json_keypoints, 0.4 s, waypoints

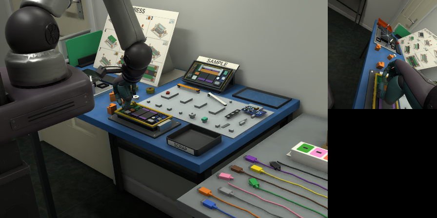R 359 151 39, -2 6 -100, 23 97 5, 7, tips 17 31 107, 18 63 108, 7 44 74, -10 40 66, -21 39 59. Base. Camera -308 -952 617, 54 73 -42, 78 -63 -8
{"arm": {"points": [361.7, 144.4, 158.6, 355.7, 138.0, 38.2, 362.0, 164.3, 39.5], "thumb": [17.3, 31.3, 106.5], "index": [17.9, 63.0, 108.1], "middle": [6.6, 43.6, 73.6], "ring": [-9.8, 40.0, 66.1], "little": [-21.4, 39.3, 59.3]}, "base": [0.0, 0.0, 0.000]}

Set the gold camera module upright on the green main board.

{"arm": {"points": [408.7, 163.1, 168.3, 405.0, 149.4, 48.4, 404.6, 176.3, 48.4], "thumb": [17.2, 31.4, 106.5], "index": [17.6, 62.9, 108.1], "middle": [6.6, 43.4, 73.3], "ring": [-9.8, 40.0, 65.4], "little": [-21.0, 39.5, 58.5]}}
